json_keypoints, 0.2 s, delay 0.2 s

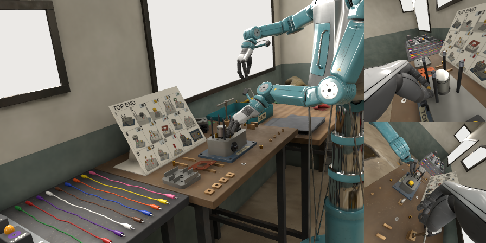R 387 -269 273, 0 0 -100, 57 82 0, 2, tips 13 34 120, 25 50 126, 5 51 126. L 473 71 92, 49 -21 -85, -49 -87 -7, 0, tips 15 -37 125, 16 -58 126, 6 -45 62. Base. Camera 456 1300 498, 16 -95 -26, -98 -14 -10
{"right": {"points": [386.9, -269.4, 392.7, 381.1, -278.3, 272.6, 393.7, -260.3, 272.7], "thumb": [12.8, 33.5, 119.5], "index": [24.7, 49.9, 125.6], "middle": [4.7, 51.2, 126.2]}, "left": {"points": [414.4, 95.5, 193.8, 468.2, 61.9, 91.4, 478.0, 79.2, 92.9], "thumb": [15.3, -36.7, 124.6], "index": [16.0, -57.9, 125.7], "middle": [6.4, -45.1, 62.3]}, "base": [0.0, 0.0, 0.000]}

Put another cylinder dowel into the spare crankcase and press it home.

{"right": {"points": [387.2, -269.4, 392.6, 382.0, -277.5, 272.6, 393.5, -261.1, 272.7], "thumb": [19.2, 74.2, 97.5], "index": [18.3, 28.2, 113.6], "middle": [3.2, 29.1, 111.4]}, "left": {"points": [414.5, 95.7, 192.3, 466.7, 60.0, 89.6, 479.1, 81.8, 91.4], "thumb": [15.3, -32.7, 124.6], "index": [14.9, -61.9, 125.6], "middle": [6.4, -45.2, 62.3]}}
